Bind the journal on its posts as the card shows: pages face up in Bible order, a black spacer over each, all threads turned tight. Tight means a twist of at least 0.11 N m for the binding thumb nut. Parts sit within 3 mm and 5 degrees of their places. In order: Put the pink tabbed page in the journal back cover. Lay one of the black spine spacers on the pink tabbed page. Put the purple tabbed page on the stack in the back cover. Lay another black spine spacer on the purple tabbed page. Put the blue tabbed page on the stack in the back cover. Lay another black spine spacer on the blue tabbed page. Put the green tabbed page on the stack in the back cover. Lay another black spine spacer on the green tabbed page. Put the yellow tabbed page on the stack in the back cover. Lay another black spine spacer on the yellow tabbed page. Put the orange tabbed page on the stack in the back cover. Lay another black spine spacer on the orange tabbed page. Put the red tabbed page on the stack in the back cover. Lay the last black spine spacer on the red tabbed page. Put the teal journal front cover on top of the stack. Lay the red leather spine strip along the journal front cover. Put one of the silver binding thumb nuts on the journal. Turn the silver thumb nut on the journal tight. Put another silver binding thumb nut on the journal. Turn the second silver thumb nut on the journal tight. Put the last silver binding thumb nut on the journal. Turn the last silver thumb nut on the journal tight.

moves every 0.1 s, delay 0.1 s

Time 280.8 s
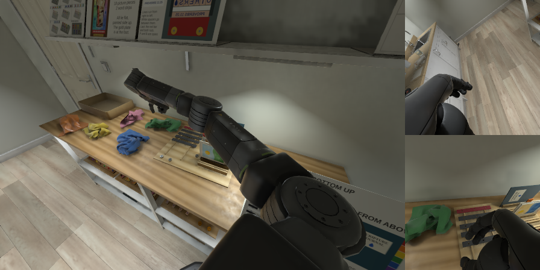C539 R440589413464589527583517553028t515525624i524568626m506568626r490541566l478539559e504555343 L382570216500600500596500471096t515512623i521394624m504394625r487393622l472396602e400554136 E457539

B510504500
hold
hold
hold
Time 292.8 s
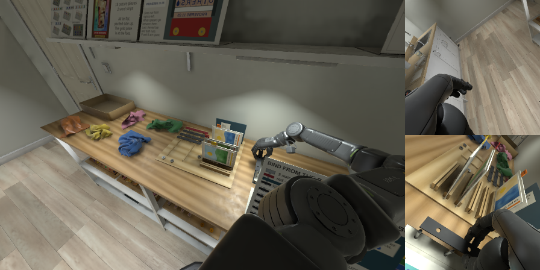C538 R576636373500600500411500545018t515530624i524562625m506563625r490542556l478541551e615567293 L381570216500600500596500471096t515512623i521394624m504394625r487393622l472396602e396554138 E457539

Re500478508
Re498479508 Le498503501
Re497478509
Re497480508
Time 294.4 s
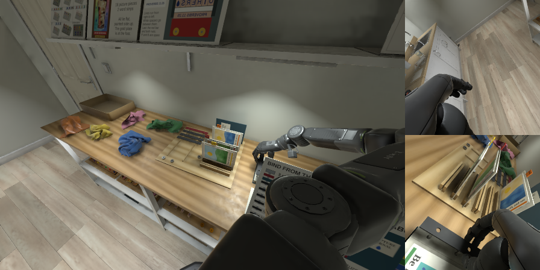C538 R577637367501600500411501547018t515530624i524562625m506563625r490542556l478541551e614547297 L381570216500600500596500471096t515512623i521394624m504394625r487393622l472396602e396554138 E457539

hold
R498500500
R499501501i498493498m501494497r500501499
R499502501
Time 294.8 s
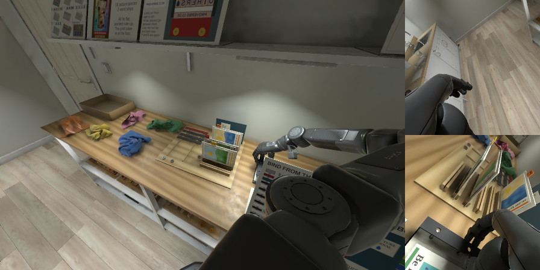C538 R576638366501600500411501547018t515530624i524562625m506563625r490542556l478541551e614547296 L381570216500600500596500471096t515512623i521394624m504394625r487393622l472396602e396554138 E457539

R499502500
R498502500
R498502500m499495498
R499502501
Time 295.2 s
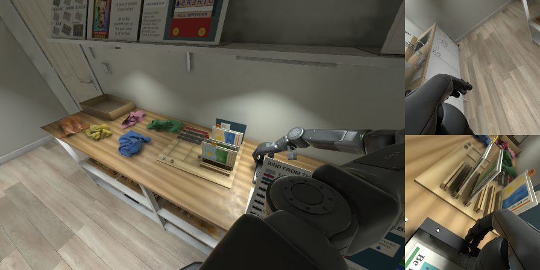C538 R576639367501600499411501547018t515530624i523562625m507563625r490543556l478542551e614548297 L381570216500600500596500471096t515512623i521394624m504394625r487393622l472396602e396554138 E457539

R499502500
R499501500
hold
hold
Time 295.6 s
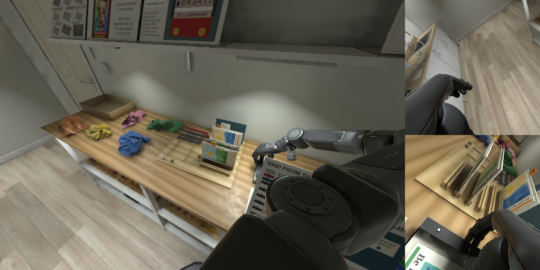C538 R576640367501600500411501547018t515530624i523562625m506563625r490543556l478542551e614548297 L381570216500600500596500471096t515512623i521394624m504394625r487393622l472396602e396554138 E457539

R500500501
R500501501
R499501501
R498500501
hold
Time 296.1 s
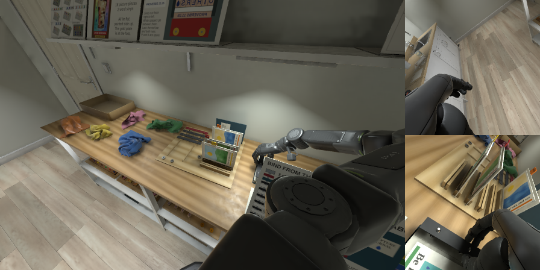C538 R577640367501600500411501546018t515530624i523562625m506563625r490543556l478542551e614548297 L381570216500600500596500471096t515512623i521394624m504394625r487393622l472396602e396554138 E457539

R498500500
R499500499
hold
R500499500
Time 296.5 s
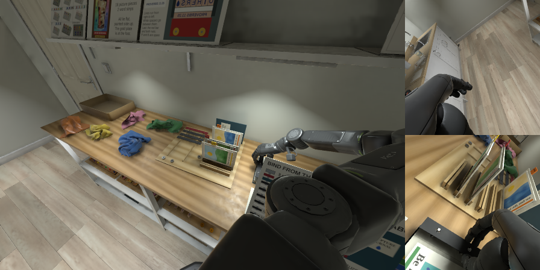C538 R576641367501600499411501546018t515530624i523562625m506563625r490543556l478542551e614548297 L381570216500600500596500471096t515512623i521394624m504394625r487393622l472396602e396554138 E457539

R500500500
R500500501
R500501501
R499501501
R498500501
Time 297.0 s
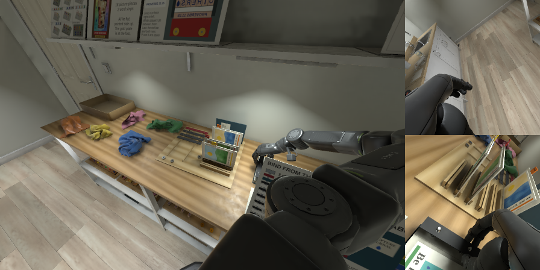C538 R577641367501600500411501546018t515530624i523562625m506563625r490543556l478542551e614549297 L381570216500600500596500471096t515512623i521394624m504394625r487393622l472396602e396554138 E457539

R498500500
hold
R499500499
R500500500
R499501500
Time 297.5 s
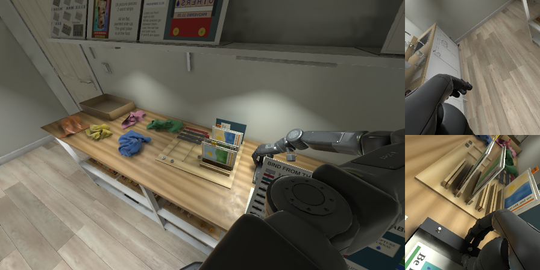C538 R576641366501600499411501546018t515530624i523562625m506563625r490543556l478542551e614549297 L381570216500600500596500471096t515512623i521394624m504394625r487393622l472396602e396554138 E457539

R499503501
R499506501
R499508501t500509498i500495499m500497499
Rt500503500i500498500m500499500
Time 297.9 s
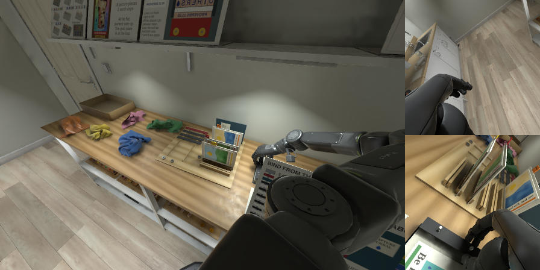C538 R577643367501600500412501547018t515530624i523562625m506563625r490543556l478542551e614550298 L381570216500600500596500471096t515512623i521394624m504394625r487393622l472396602e396554138 E457539

R499502500t500499500i500501500m500501500
Rt500499500m500501500
Rt500498500i500502500m500502500
Rt500498500i500502500m500502500
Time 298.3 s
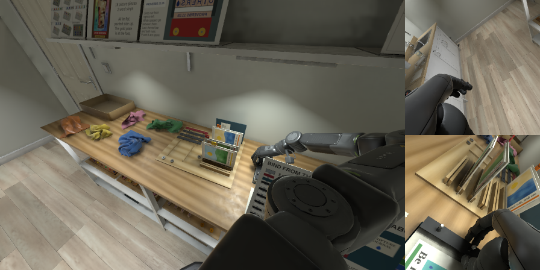C538 R577644367501600500412501547021t515528624i524564626m507564625r490543556l478542551e614550299 L381570216500600500596500471096t515512623i521394624m504394625r487393622l472396602e396554138 E457539

Rt500497500i500504500m500503500
hold
Ri500503500m500502500r500499504l500500503
Rr500499503l500499503
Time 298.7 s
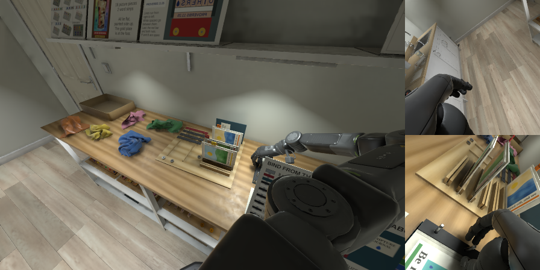C538 R577644367501600500411501547027t514526624i524567626m507567625r490543556l478542551e614550299 L381570216500600500596500471096t515512623i521394624m504394625r487393622l472396602e396554138 E457539

Rm500501500r500498507l501498506
Rr500499504l500499504
Rl500500503
Rr500500502l500500502
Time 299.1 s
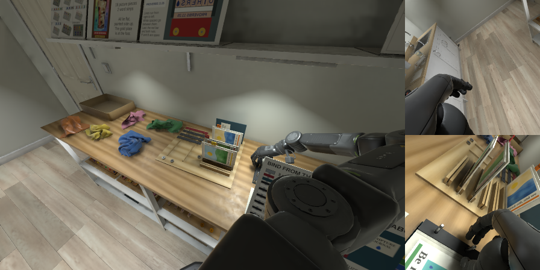C538 R577644367501600500411501547028t514525624i524569626m507568625r490541562l478540556e614550299 L381570216500600500596500471096t515512623i521394624m504394625r487393622l472396602e396554138 E457539

Rr500500502
Rr500500502
R499496500r500500502l501500501
R499490500e500492498
R499479500t501505500i500494500m500495500l501499501
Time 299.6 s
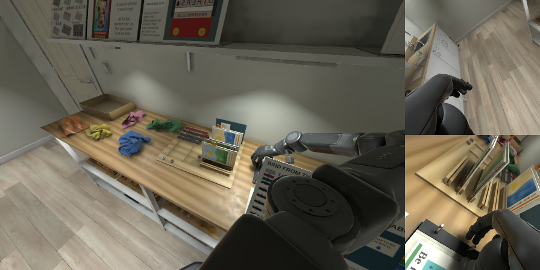C538 R577644367501600500411501547029t514525624i524569626m507569625r490541565l478540558e614550298 L381570216500600500596500471096t515512623i521394624m504394625r487393622l472396602e396554138 E457539

R498466501500501500500
R497460502499505499500t501505500i500494500m500495500
R494462503498510499500t500501500m500499500
R492468504497515499500t501507498i499495499m499497499r500500499l500500499
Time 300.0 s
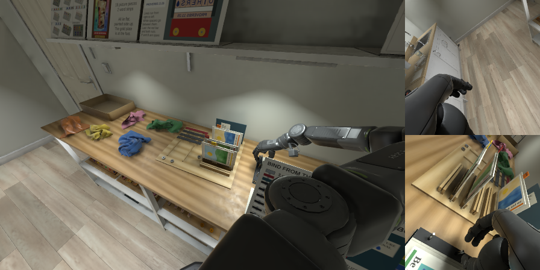C538 R576631367502600499414502550018t515530624i524563626m507563625r490540566l479539559e614541294 L381570216500600500596500471096t515512623i521394624m504394625r487393622l472396602e396554138 E457539

R490474505497518498500t500501500i500498500m500499500r500500501l500501500
R487477503497519498500t500507498i500496499m500497499r500500499l500500499
R485477501497520498500t499498501i501502500m500499501r500500501l500500501
R484477499497519498500t500499501i500502500
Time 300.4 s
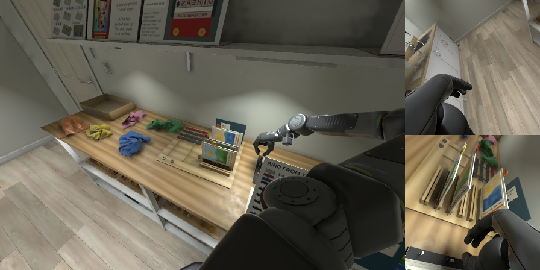C538 R572620368503600494429507570011t515535623i524559625m506561625r490540565l479539559e610528295 L381570217500600500596500471096t515512623i521394624m504394625r487393622l472396602e396554138 E457539

R485480498497519497500t500497501
R486483498497517498500e470456510
R488485498497514498500e471463509
R490487499498510499500e478474505
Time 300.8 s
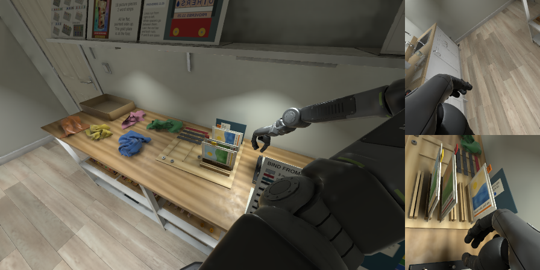C538 R568613367505599490446511584014t515532624i524561625m506561626r490540566l479539560e602514298 L381570216500600500596500471096t515512623i521394624m504394625r487393622l472396602e396554138 E457539

R492488500
R495491500
hold
hold
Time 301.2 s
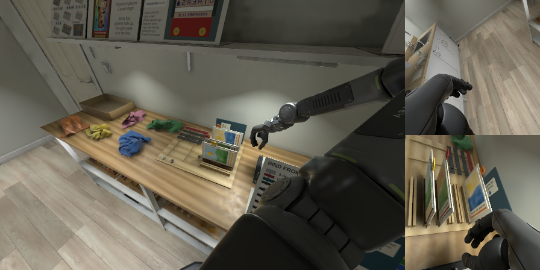C538 R565609367505599487454513588014t515532624i524561625m506561626r490540566l479539560e596506299 L381569216500600500596500471096t515512623i521394624m504394625r487393622l472396602e396554138 E457539

hold
hold
hold
hold
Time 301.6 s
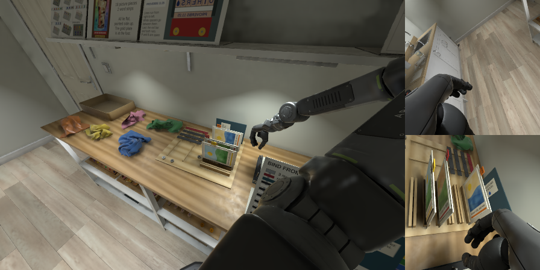C538 R565608367505599487454513588014t515532624i524561625m506561626r490540566l479539560e596506298 L381569216500600500596500471096t515512623i521394624m504394625r487393622l472396602e396554138 E457539

B496499502
B489497505
B481495508
R503499499500501500500 B473494512
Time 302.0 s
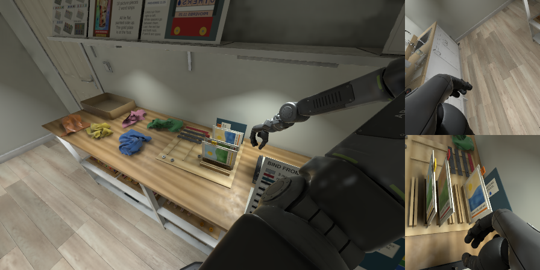C539 R565608366505599487454514588014t515532624i524561625m506561626r490540566l479539560e596506298 L382570216500600500596500471096t515512623i521394624m504394625r487393622l472396602e397554138 E457539

B466492515
R502499498500500500500 B459490518
B454488520
B451487522
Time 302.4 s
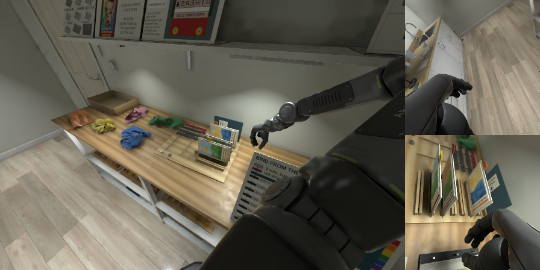C538 R565608366505599487455514588014t515532624i524561625m506561626r490540566l479539560e594506299 L382570216500600500596500471096t515512623i521394624m504394625r487393622l472396602e394554140 E457539

B448487523
B445486524
B444485525
B445486525
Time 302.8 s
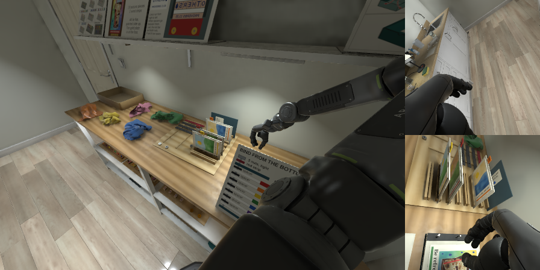C538 R565608366505599487454514588014t515532624i524561625m506561626r490540566l479539560e594506299 L381570216500600500596500471096t515512623i521394624m504394625r487393622l472396602e393554140 E457539

B445486525
B448487523
B452488521
B456489520
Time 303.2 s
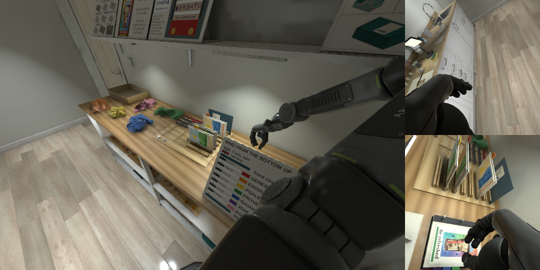C538 R564608367505599487454513588014t515532624i524561625m506561626r490540566l479539560e593506300 L381569217500600500596501471096t515512623i521394624m504394625r487393622l472396602e393554141 E457539

B461490518
B467492514
B474494511
B482496508
